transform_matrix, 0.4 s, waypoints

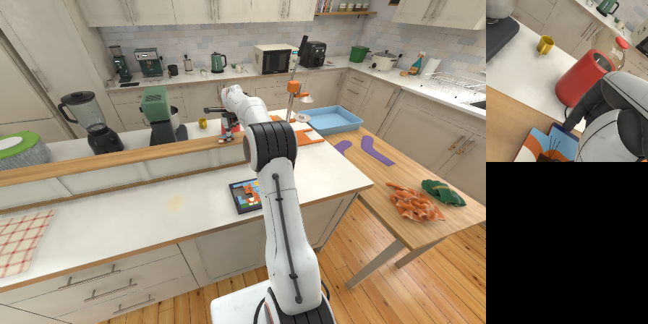R 856 -44 196, 1 0 -100, 99 -15 1, 29, tips 21 30 176, 22 100 178, 9 61 97, -14 57 87, -30 57 78. Base. Head -17 41. Camera 22 131 742, 72 -22 -66, -30 -95 0
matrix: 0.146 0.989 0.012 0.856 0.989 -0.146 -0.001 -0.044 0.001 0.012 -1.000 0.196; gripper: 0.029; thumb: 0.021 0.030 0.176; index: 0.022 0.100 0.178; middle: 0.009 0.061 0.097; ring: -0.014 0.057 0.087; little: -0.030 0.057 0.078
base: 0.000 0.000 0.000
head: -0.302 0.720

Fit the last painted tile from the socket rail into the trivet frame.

matrix: 0.145 0.989 0.007 0.855 0.989 -0.145 0.001 -0.044 0.002 0.007 -1.000 0.206; gripper: 0.016; thumb: 0.023 0.055 0.171; index: 0.025 0.076 0.172; middle: 0.009 0.062 0.091; ring: -0.015 0.059 0.081; little: -0.030 0.058 0.073
base: 0.000 0.000 0.001
head: -0.303 0.719
